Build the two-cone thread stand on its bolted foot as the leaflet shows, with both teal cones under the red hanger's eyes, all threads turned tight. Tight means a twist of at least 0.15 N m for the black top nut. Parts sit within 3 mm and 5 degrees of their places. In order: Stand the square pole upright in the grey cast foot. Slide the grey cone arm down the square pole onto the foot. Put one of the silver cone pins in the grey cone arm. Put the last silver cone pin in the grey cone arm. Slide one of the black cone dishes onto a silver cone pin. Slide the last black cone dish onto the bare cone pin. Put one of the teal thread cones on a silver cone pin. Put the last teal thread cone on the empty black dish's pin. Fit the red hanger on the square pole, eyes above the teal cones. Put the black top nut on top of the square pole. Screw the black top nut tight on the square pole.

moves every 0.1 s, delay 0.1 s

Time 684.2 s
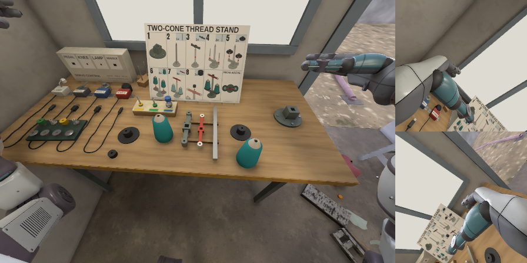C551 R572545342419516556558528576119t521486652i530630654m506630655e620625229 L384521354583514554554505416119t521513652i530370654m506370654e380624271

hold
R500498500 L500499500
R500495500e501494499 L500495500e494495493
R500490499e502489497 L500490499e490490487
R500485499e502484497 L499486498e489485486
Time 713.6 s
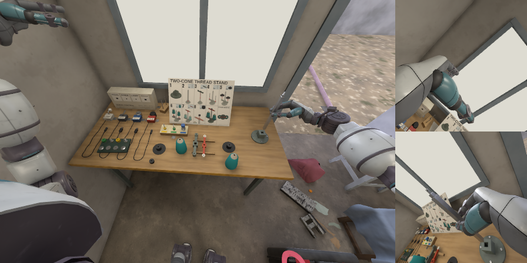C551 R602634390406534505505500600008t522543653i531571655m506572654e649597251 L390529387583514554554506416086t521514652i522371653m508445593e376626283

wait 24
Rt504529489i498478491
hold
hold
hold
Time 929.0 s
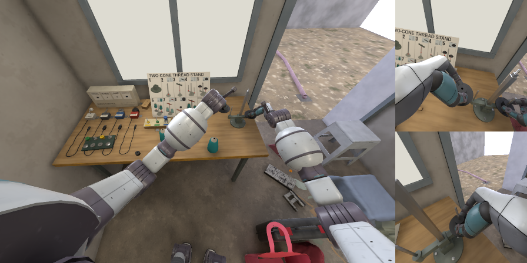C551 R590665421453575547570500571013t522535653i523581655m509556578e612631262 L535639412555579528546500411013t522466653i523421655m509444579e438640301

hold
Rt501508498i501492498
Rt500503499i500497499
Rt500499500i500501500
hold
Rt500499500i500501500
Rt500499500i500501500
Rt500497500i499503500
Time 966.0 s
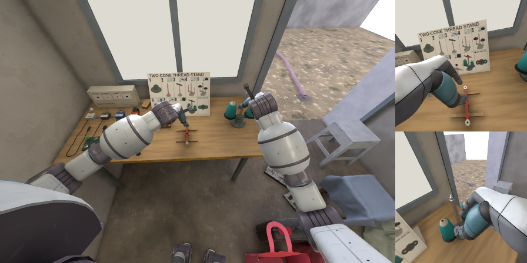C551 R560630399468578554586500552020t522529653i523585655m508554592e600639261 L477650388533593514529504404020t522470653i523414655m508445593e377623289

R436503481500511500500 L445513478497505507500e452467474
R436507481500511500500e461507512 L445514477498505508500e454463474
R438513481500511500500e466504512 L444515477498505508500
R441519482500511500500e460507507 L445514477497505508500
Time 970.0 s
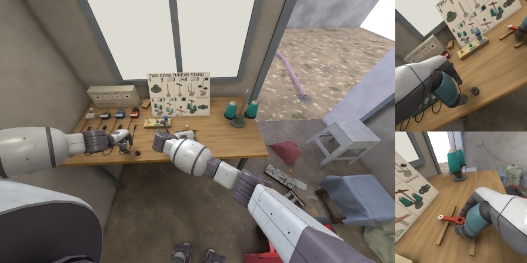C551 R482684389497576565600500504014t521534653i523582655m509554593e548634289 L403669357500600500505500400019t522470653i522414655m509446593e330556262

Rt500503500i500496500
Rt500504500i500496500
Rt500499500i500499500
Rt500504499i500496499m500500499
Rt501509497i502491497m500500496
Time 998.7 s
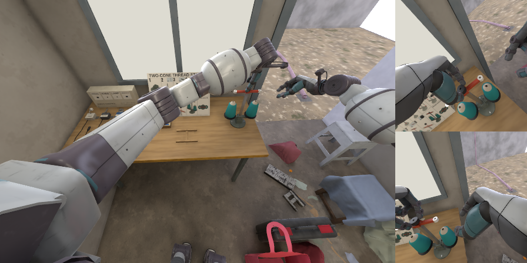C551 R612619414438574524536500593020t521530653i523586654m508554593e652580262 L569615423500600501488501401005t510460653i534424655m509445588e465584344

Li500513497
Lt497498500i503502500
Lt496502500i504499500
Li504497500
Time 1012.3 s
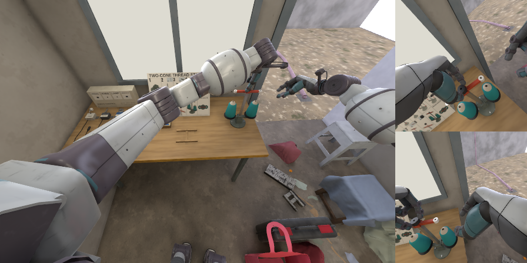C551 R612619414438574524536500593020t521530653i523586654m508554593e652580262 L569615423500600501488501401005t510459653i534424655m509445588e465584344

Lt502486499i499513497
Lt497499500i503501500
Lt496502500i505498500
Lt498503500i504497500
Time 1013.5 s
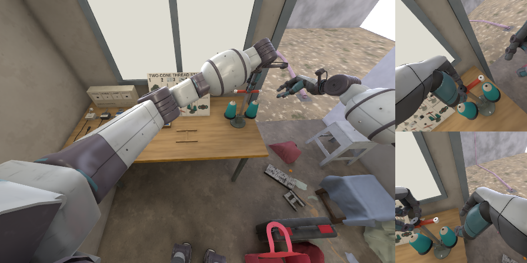C551 R612619414438574524536500593020t521530653i523586654m508554593e652580262 L569615423500600501488501401011t521464653i523420654m509445588e465584344

Lt498489498
Lt497488498i503512497
Lt497488498i505512497
Lt496486498i506513497
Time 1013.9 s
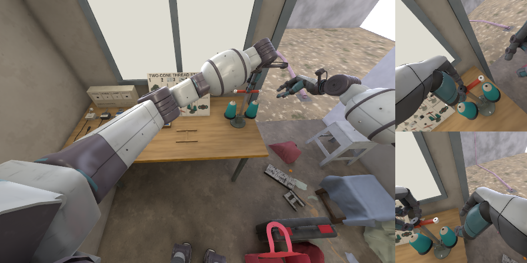C551 R612619414438574524536500593020t521530653i523586654m508554593e652580262 L569615423500600501488501401010t518463653i525421655m509445588e465584344

Lt496485497i505514496
Lt497485498i504515497
Lt499485498i502515496
Lt502485499i501514497
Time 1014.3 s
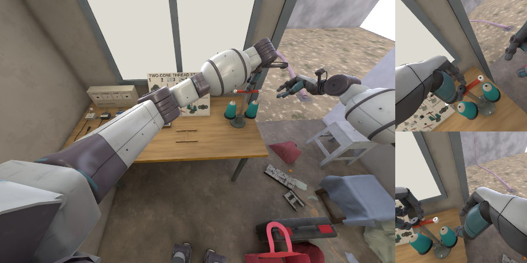C551 R612619414438574524536500593020t521530653i523586654m508554593e652580262 L569615423500600501488501401003t508459653i535425655m509445588e465584344

Lt497497500i503502500
Lt496501500i504499500
Li504498500
Lt501505500i501495500
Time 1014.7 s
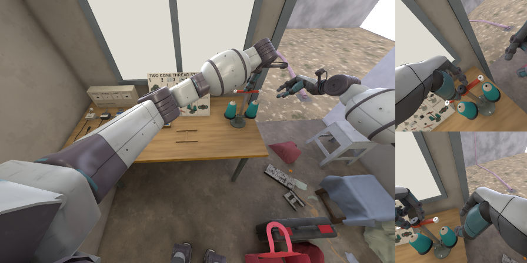C551 R612619414438574524536500593020t521530653i523586654m508554593e652580262 L569615423500600501488501401000t503457653i540427655m509445588e465584344

Lt508508500i494492500
Lt514510500i486491500
Lt516508500i484493500
Lt511502499i489499499
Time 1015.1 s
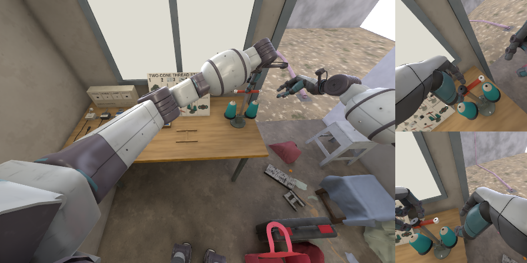C551 R612619414438574524536500593020t521530653i523586654m508554593e652580262 L569615423500600501488501401014t513465654i531418655m509445588e465584344

Lt506494499i496506499
Lt503488498i500512498
Lt502487498i501513498
Lt499489498i502512497
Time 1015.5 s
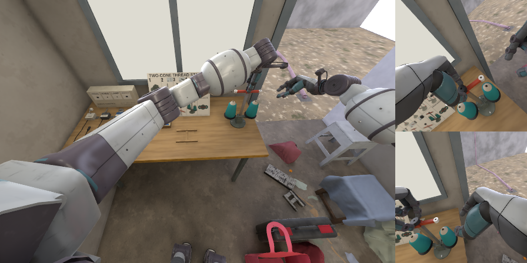C551 R612619414438574524536500593020t521530653i523586654m508554593e652580262 L569615423500600501488501401011t521464653i524420655m509445588e465584344

Lt497489498i503512497
Lt496488498i504512497
Lt496486498i506512497
Lt496485497i506513496
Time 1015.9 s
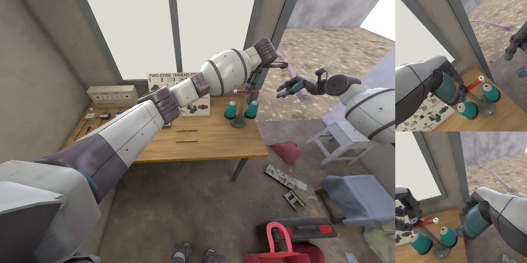C551 R612619414438574524536500593020t521530653i523586654m508554593e652580262 L569615423500600501488501401010t517463654i527421655m509445588e465584344

Lt497485497i505514496
Lt499485498i503515497
Lt501485499i501515497
Lt502486499
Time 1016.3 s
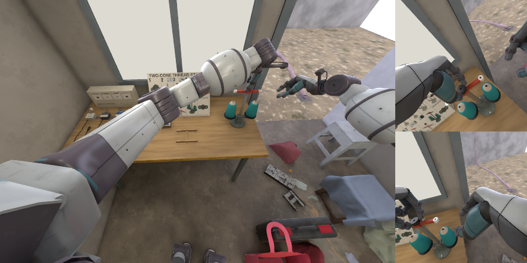C551 R612619414438574524536500593020t521530653i523586654m508554593e652580262 L569615423500600501488501401002t508458653i537426655m509445588e465584344

Lt496499500i503500500
Lt496502500i505498500
Lt498504500i503496500
Lt504507500i496493500
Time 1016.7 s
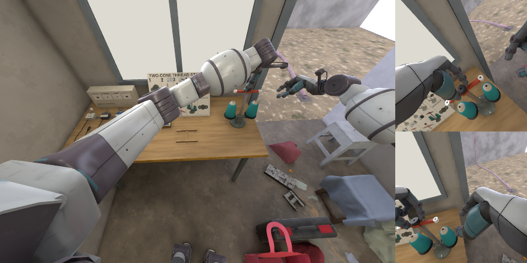C551 R612619414438574524536500593020t521530653i523586654m508554593e652580262 L569615423500600501488501401001t502457653i542427655m509445588e465584344

L500500500t512510500i489491500
Lt517509500i485492500
Lt514505499i487496499
Lt508497499i493503499
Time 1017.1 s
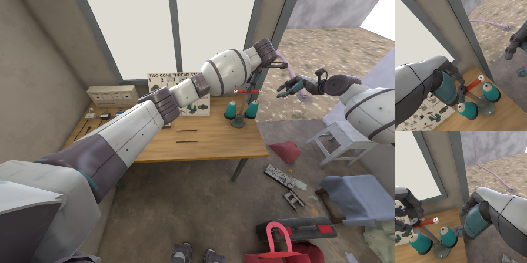C551 R612619414438574524536500593020t521530653i523586654m508554593e652580262 L569616423500600501488501401015t517467654i528417655m509445588e465584344

Lt503490498i498510498
Lt502487498i501513498
Lt499489498i502512498
Lt498489498
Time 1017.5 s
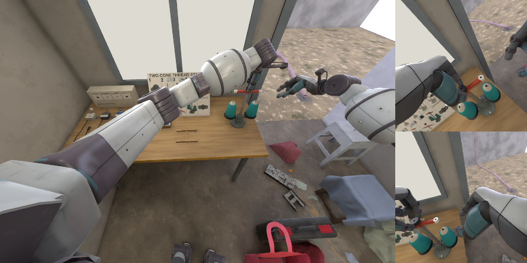C551 R612619414438574524536500593020t521530653i523586654m508554593e652580262 L569616423500600501488501401010t521463653i524420654m509445588e465584344

Lt497488498i504512497
Lt496487498i505512497
Lt496486498i506513497
Lt497485498i505514497
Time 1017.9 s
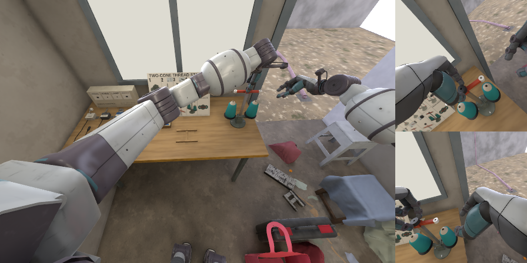C551 R612619414438574524536500593020t521530653i523586654m508554593e652580262 L569615423500600501488501401009t516462654i529422655m509445588e465584344

Lt498484498i504514497
Lt500484498i502514496
Lt502485498i500514496
Lt497498500i503502500
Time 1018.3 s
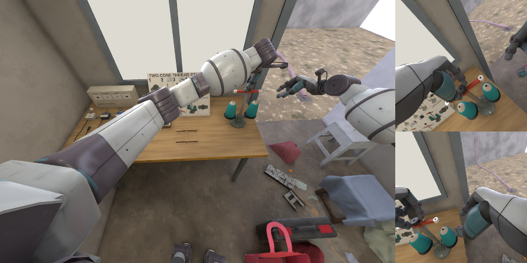C551 R612619414438574524536500593020t521530653i523586654m508554593e652580262 L569615423500600501488501401000t507456653i538427655m509445588e465584344

Lt496502500i504499500
Lt496503500i503497500
Lt501506500i499494500
Lt509509500i492491500
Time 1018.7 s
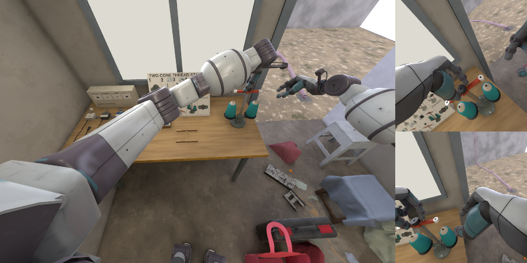C551 R612619414438574524536500593020t521530653i523586654m508554593e652580262 L569616423500600501488501401002t502458653i542426655m509445588e465584344

Lt516510500i486491500
Lt516507500i485494500
Lt510500499i490501499
Lt505492499i496508499
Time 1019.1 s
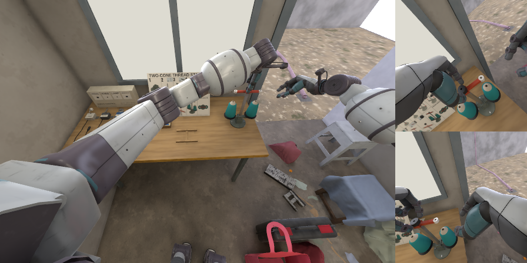C551 R612619414438574524536500593020t521530653i523586654m508554593e652580262 L569616423500600501488501401016t519467653i526416655m509445588e465584344

Lt502487498i500513498
Lt499488498i502513498
hold
Lt499489497
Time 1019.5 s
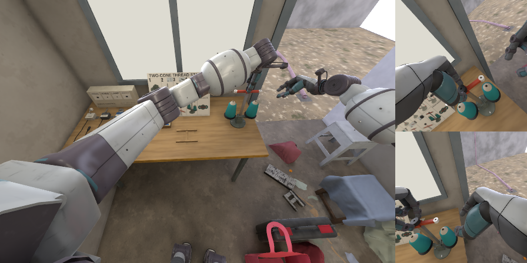C551 R612619414438574524536500593020t521530653i523586654m508554593e652580262 L569615423500600501488501401010t520464653i524421655m509445588e465584344

Lt499488498i503511497
Lt499488497
Lt499488497i503511496
Lt499488497
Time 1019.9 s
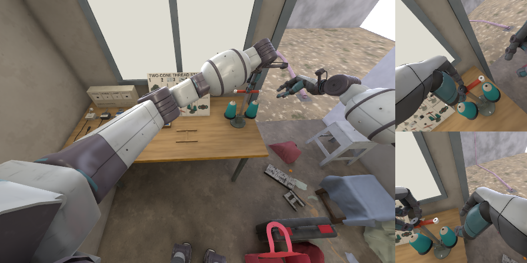C551 R612619414438574524536500593020t521530653i523586654m508554593e652580262 L569615423500600501488501401010t518463653i526421655m509445588e465584344

Li502511497
Lt500488497i502511497
Lt499500500i502500500
Lt499502500i502497500
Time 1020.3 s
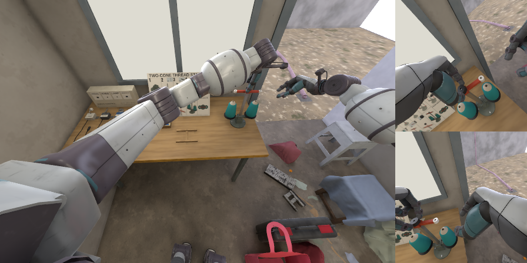C551 R612619414438574524536500593020t521530653i523586654m508554593e652580262 L569616423500600501488501401009t515462653i529422655m509445588e465584344

Lt499504500i502496500
Lt500503500i500497500
Lt503503500i498497500
Lt506502500i495498500
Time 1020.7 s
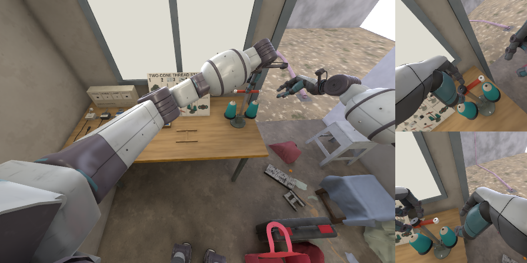C551 R612619414438574524536500593020t521530653i523586654m508554593e652580262 L569616423500600501488501401015t514466653i530418655m509445588e465584344

Lt507502500i494498500
Lt505499500i496501500
Lt502494499i498506499
Lt501488498i500512498
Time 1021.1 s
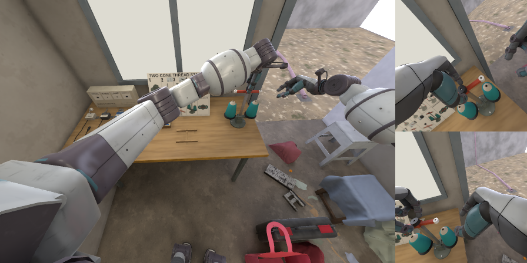C551 R612619414438574524536500593020t521530653i523586654m508554593e652580262 L569616423500600501488501401016t521467653i524417655m509445588e465584344

Lt501487498i501513498
Lt499488498i502512498
hold
hold
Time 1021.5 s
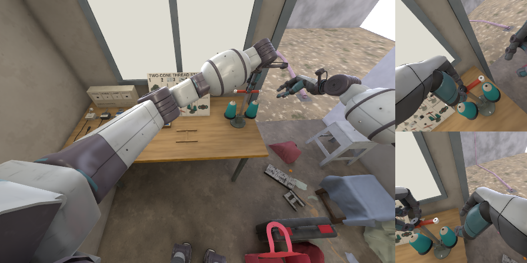C551 R613619414438574524536500593020t521530653i523586654m508554593e652580262 L569615423500600501488501401010t521463653i524421655m509445588e465584344

hold
Lt500489498
Li502511497
hold
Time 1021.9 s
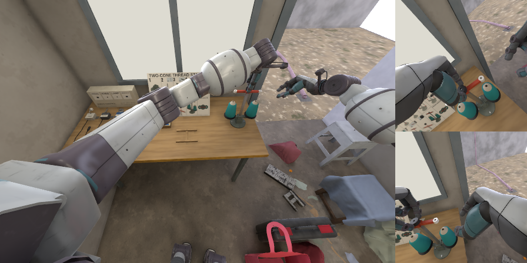C551 R612619414438574524536500593020t521530653i523586654m508554593e652580262 L569615423500600501488501401010t520463653i524421655m509445588e465584344

Lt500489497
hold
Lt503492498i501508498
Lt502499499i501501499
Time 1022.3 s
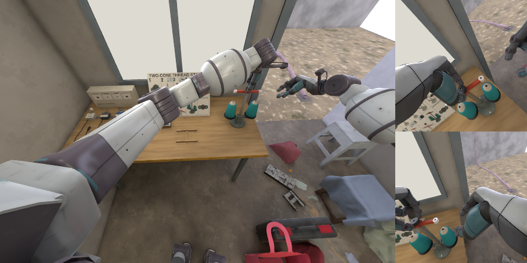C551 R612619414438574524536500593020t521530653i523586654m508554593e652580262 L569615423500600501488501401010t519463653i525421655m509445588e465584344

Lt501504500i500495500
Lt500504500
Lt501503500
Li499499500
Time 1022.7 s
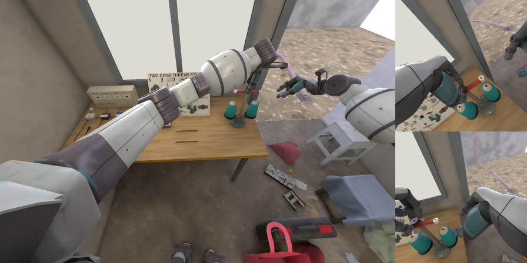C551 R612619414438574524536500593020t521530653i523586654m508554593e652580262 L569616423500600501488501401016t519467653i525417655m509445588e465584344

Lt502501500i498499500
Lt499500500i501500500
Lt500501500i500499500m500500502
Lt501500500i499500500m500501504
Lm500501504
Lt501500500i498500500
